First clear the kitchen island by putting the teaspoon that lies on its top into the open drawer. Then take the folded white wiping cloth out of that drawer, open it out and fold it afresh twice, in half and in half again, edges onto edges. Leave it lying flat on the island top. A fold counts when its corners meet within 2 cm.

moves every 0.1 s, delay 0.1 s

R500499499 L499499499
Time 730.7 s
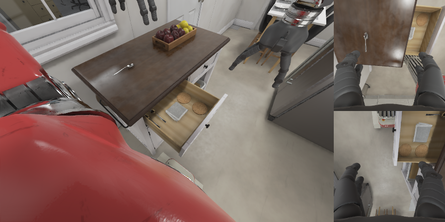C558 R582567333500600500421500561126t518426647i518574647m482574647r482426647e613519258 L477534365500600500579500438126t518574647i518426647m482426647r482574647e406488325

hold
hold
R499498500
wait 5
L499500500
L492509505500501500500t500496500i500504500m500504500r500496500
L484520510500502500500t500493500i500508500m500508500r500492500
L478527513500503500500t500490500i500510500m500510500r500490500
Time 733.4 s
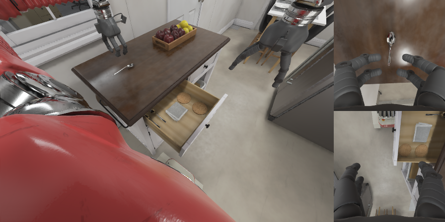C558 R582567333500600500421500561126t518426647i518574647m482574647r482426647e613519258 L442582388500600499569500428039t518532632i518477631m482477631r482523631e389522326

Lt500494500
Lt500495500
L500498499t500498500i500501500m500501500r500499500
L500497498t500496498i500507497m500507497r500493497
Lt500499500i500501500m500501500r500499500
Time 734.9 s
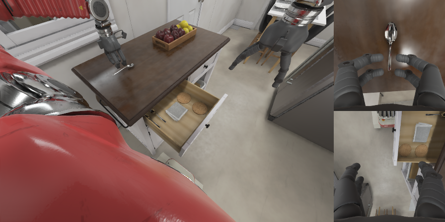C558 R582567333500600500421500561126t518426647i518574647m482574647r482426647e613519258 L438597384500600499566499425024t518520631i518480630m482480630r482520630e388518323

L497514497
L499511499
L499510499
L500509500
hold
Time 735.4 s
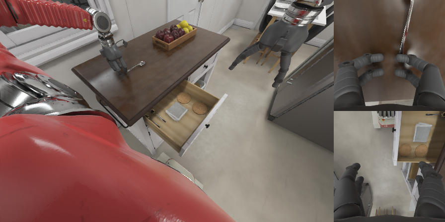C558 R582567333500600500421500561126t518426647i518574647m482574647r482426647e613519258 L437605383500600499566500425024t518520631i518480630m482480630r482520630e388519323

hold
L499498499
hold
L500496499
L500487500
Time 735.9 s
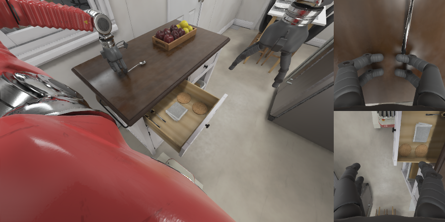C558 R582567333500600500421500561126t518426647i518574647m482574647r482426647e613519258 L437606383500600499566499425024t518520631i518480630m482480630r482520630e388519324

L503479501
L514481504
L525487508500501500500
L532494511
L533497511
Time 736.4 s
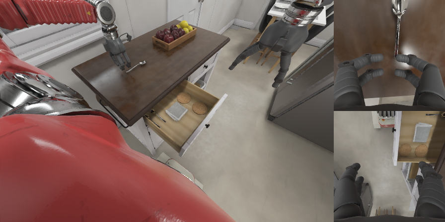C558 R582567333500600500421500561126t518426647i518574647m482574647r482426647e613519258 L445598386500600500565500424024t518520631i518480630m482480630r482520630e389524326

L524502508
L515505505501501500500
L507508501e505510504
L502509499
L499509499
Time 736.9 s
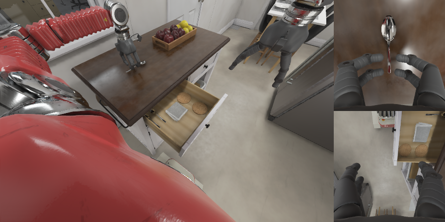C558 R582567333500600500421500562126t518426647i518574647m482574647r482426647e613519258 L455601389500600500564500423024t518520631i518480630m482480630r482520630e394546333

L499510500
L499509500
L500509499
hold
hold
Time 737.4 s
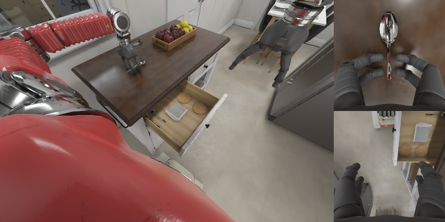C558 R582567333500600500421500561126t518426647i518574647m482574647r482426647e613519258 L455606389500600500564500423024t518520630i518480630m482480630r482520630e394546333

hold
Lt500497501i500501501m500501501r500499501
Lt500494501i500504501m500504501r500496501
Lt500495500i500505500
Lt500496500i500505500m500505500r500495500
Li500505500m500505500r500495500
Lt500498500i500505500m500505500r500495500
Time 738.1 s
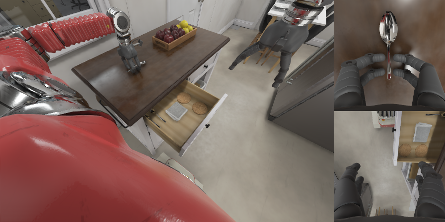C558 R582567333500600500421500561126t518426647i518574647m482574647r482426647e613519258 L455606389500600500564500423014t518514631i518485631m482484631r482516631e394546333

Lt500497500i500505500m500505500r500495500
Lt500497500i500505500m500505500r500495500
Lt500496500i500505500m500505500r500495500
Lt500501500i500501500m500501500r500499500
Lt500499499i500503498m500503498r500497498
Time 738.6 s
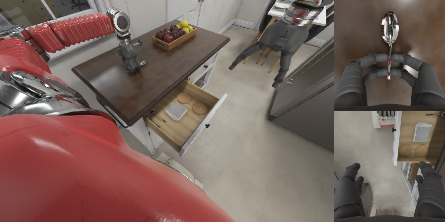C558 R582567333500600500421500561126t518426647i518574647m482574647r482426647e613519258 L455606389500600500564500423004t518510631i518491631m482490631r482510631e394546333

Lt500498497i500505496m500505496r500494496
Lm500505497
L499494500i500504498m500504498r500495497
L499488500t500498499r500495498
L500481500i500503499
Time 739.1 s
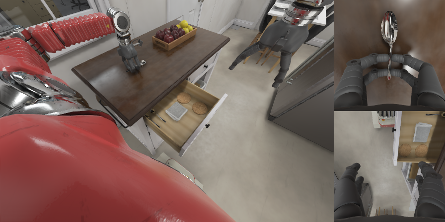C558 R582567333500600500421500561126t518426647i518574647m482574647r482426647e613519258 L455606389500600500564500423003t518511630i518492629m482491629r482510630e394546333

L502476497r500495497
L510472490500499500500i500502499m500503499
L520473482500498500500
L534483471500498500500
L544495462500497500500
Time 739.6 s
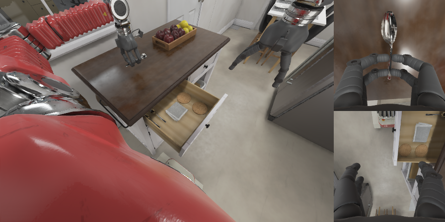C558 R582567333500600500421500561126t518426647i518574647m482574647r482426647e613519258 L460594385500600500566500424003t518511630i518492630m482491629r482510631e396546334

L547500459500497500500e524521515
L548501458499497500500e526512517
L549500457499497500500e529509519
L548501458500497499500e535506520
L548501458500497499500e538501521
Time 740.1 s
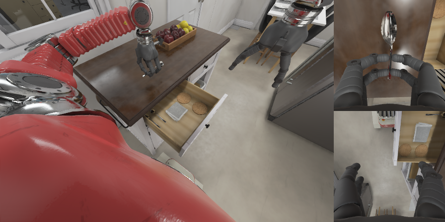C558 R582567333500600500421500561126t518426647i518574647m482574647r482426647e613519258 L486593363500600500570500428003t518511630i518492630m482491629r482510631e409556343

L549500457499497499500e543496522
L547501458499497500500e546491521
L546505458499497500500m500502500r500494496e549492518
L543516462500497499500e548503512
L537529467500497499500e542516505
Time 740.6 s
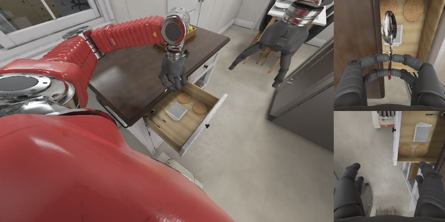C558 R582567333500600500421500561126t518426647i518574647m482574647r482426647e613519258 L512595340499600500573501432003t518511630i518492630m482491629r482510631e434554355

L528543474
L519553482
L513556487
L510558489
L507552493
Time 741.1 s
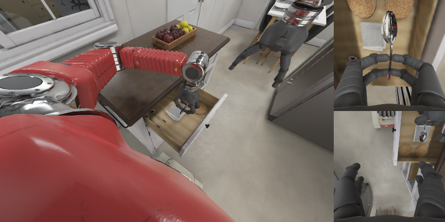C558 R582567333500600500421500561126t518426647i518574647m482574647r482426647e613519258 L527620327499600500575500434003t518511630i518492630m482491630r482510631e450567354

L505548495
L503545496
L501539497
L500527498
L500516499
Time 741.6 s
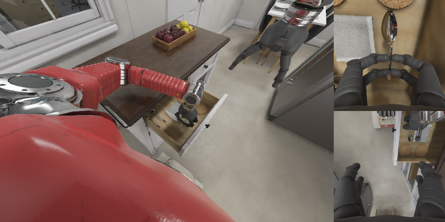C558 R582567333500600500421500561126t518426647i518574647m482574647r482426647e613519258 L530647324499600500575500434003t518511630i518492630m482491630r482510631e452579349

L500512499
L500509499
L499505500
hold
Lt500497498i500504498m500505498r500494497
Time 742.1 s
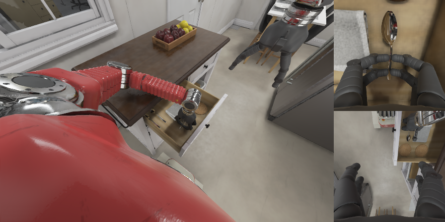C558 R582567333500600500421500561126t518426647i518574647m482574647r482426647e613519258 L530654324500600500575500434003t518511630i518492630m482491630r482509630e452582347

hold
hold
Lt500500499i500500499m500501499r500498498
Lt500504500i500494500m500495501r500504499
Lt500506501i500491501m500492501r500507500
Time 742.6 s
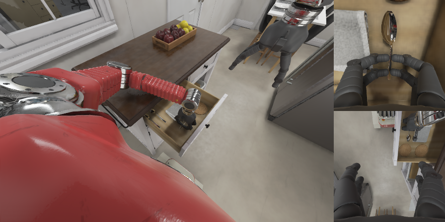C558 R582567333500600500421500561126t518426647i518574647m482574647r482426647e613519258 L530654324500600500575500434003t518511630i518492630m482491629r482510631e452582347

Li500491501m500492502r500507501
Li500495501m500495501
Lt500501500r500502500
hold
hold
hold
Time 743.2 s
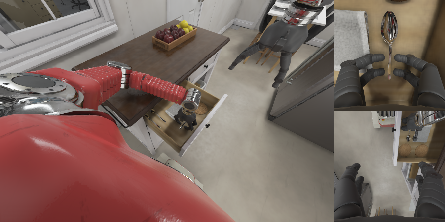C558 R582567333500600500421500561126t518426647i518574647m482574647r482426647e613519258 L530654324500600500575500434018t518517631i518483631m482483631r482517631e452582347

L500497499
L500493499
L500486500
L499478500
L498473500500502500500
L496475504501510501500
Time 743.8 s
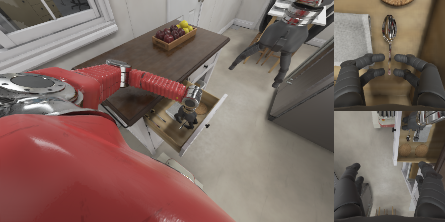C558 R582567333500600500421500561126t518426647i518574647m482574647r482426647e613519258 L530649324500600500575500434018t518517631i518483631m482483631r482517630e452580348

L493480507501519502500
L491485509501526502500
L491489509501529502500
L490490510501531502500
L490491510501532502500
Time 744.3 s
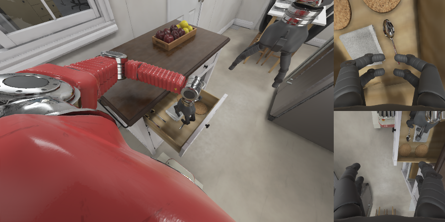C558 R582567333500600500421500561126t518426647i518574647m482574647r482426647e613519258 L526639328498600502546503411018t518517631i518483631m482483631r482517630e450572352

L489491510502532502500
L489491511502532502500
L489491511501531502500
L489491510501531503500
L489491511502532502500
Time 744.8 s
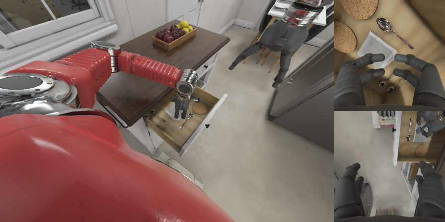C558 R582567333500600500421500561126t518426647i518574647m482574647r482426647e613519258 L521635334497600506487506401018t518517631i518483631m482483631r482517630e445565354

L489491510502531502500
L490492510501528502500
L492493508501524502500
L495495504501514501500e495491501
hold
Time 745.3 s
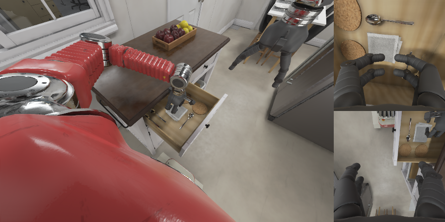C558 R582567333500600500421500561126t518426647i518574647m482574647r482426647e613519258 L515631340498599511437507423018t518517631i518483631m482483631r482517630e438559355

hold
hold
Lr500501501
Lt500508507i500492507m500493507r500508507
Lt500524515i500474516m500474516r500526516
Lt500544516i500460516m500460516r500539516
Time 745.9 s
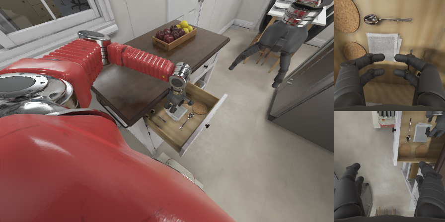C558 R582567333500600500421500561126t518426647i518574647m482574647r482426647e613519258 L515631341498599511434507425022t518519633i518481632m482481633r482519633e438558355

Lt500543508i500457508m500457508r500543508
Lt500528501
Lt500515498i500482498m500482498r500518498
hold
hold
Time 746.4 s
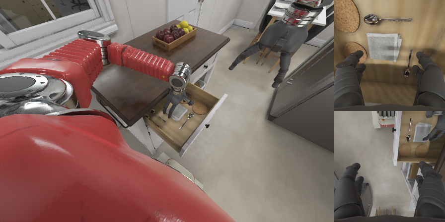C558 R582567333500600500421500561126t518426647i518574647m482574647r482426647e613519258 L515631341498599511434507425124t518571647i518431647m482431648r482570648e438558355

hold
L498502499t500492500i500503500m500503500r500497500
L497505499499500501500t500489500i500507500m500506500r500494500
L496506499t500489500i500509500m500509500r500491500
L497505499t500491500i500510500m500510500r500490500
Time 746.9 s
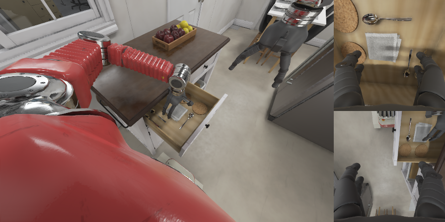C558 R582567333500600500421500561126t518426647i518574647m482574647r482426647e613519258 L515632340498599510434506425121t518567647i518430647m482430647r482570647e438558355

L497505499i500510500m500510500r500490500
L496506499499500501500t500495500i500510500m500510500r500490500
L496506499t500496500i500511500m500511500r500489500
L497506498t500495500i500511500m500511500r500489500
L497506498499500500500t500494500i500511500m500511500r500489500
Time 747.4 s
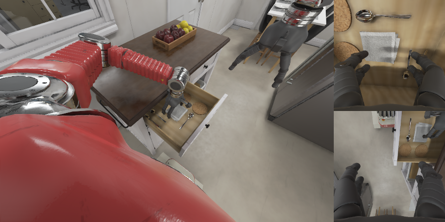C558 R582567333500600500421500561126t518426647i518574647m482574647r482426647e613519258 L513636340496600509434504425094t518556647i518446647m482446647r482554647e437560354

L496505499t500493500i500511500m500511500r500490500
L496506499500500501500t500493500i500511500m500511500r500489500
L497506499500500501500t500492500i500512500m500511500r500489500
L497506499t500492500i500512500m500511500r500488500
L497506499499500500500t500492500i500512500m500511500r500488500
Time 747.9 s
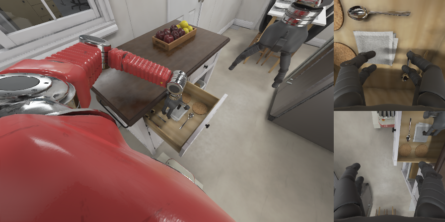C558 R582567333500600500421500561126t518426647i518574647m482574647r482426647e613519258 L511640340495600508434503425066t518545647i518463647m482462647r482538647e437561354

L497506499t500491500i500505500m500506500r500494500
L498507499t500490499i500505499m500506499r500495499
L499508499t500490499r500496499
L499508499t500494500i500503500m500503500
L499508499t500495500m500502500r500498500
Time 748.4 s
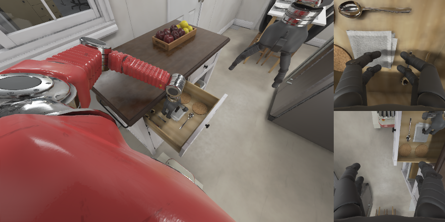C558 R582567333500600500421500561126t518426647i518574647m482574647r482426647e613519258 L510645339495600507434502425041t518530647i518474646m482474646r482526646e436563353

L500508499i500504499m500504499r500496499
L500504499t500489497i500516495m500516495r500484496
L499500500500500501500t500498500i500502500m500502500r500499500
L499499500i500495502m500496502r500505502
L500499499500500500500
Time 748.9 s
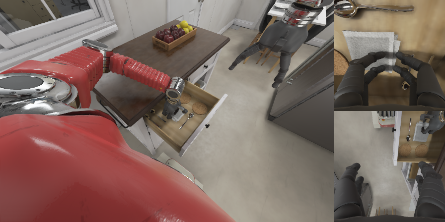C558 R582567333500600500421500561126t518426647i518574647m482574647r482426647e613519258 L510648339495600507434502425021t518520645i518484644m482484644r482516644e437565353

Lr500504501
Lt500501500i500497500m500498500
Lt500499500i500499500m500501500r500499500
L500499501i500503499m500504499r500497499
L501499502t500492498i500511497m500512497r500489497
L502498502t500497500i500502500m500503500r500497500
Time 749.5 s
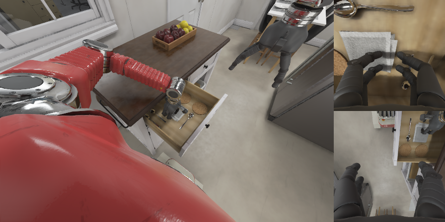C558 R582567333500600500421500561126t518426647i518574647m482574647r482426647e613519258 L510648339495600507434502425030t518523647i518477646m482478647r482523647e437565353

L502498502t500496499i500505499m500506499r500494499
L502499502t500486495i500519493m500519492r500480492
L502499501t500475489i500533483m500534482r500466482
L502499501t500475487i500533481m500533480r500467480
L501498502t500483491i500523487m500526484r500474484
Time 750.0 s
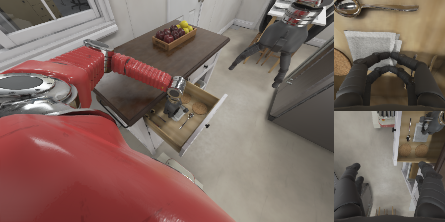C558 R582567333500600500421500561126t518426647i518574647m482574647r482426647e613519258 L511648341495600507434502425000t518507642i518497640m482495641r482506641e438565353

L501498502t500485493i500519490m500522488r500477488
Lt500488495i500516493m500519491r500481491
Lt500490496i500512494m500516493r500484493
Lt500487494i500516492m500519490r500481490
Lt500480489i500525484m500528482r500472482
L499497499t500479488i500526483m500530480r500470480
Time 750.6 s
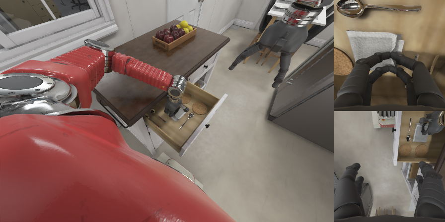C558 R582567333500600500421500561126t518426647i518574647m482574647r482426647e613519258 L512648342495600507434502425000t518507644i518497641m482495643r482506643e438565353

L500492499t500479487i500527482m500530480r500470480
L501485500
L505479503t500479487m500530480
L509476504
L511475505t500505503i500492505m500494504r500506504
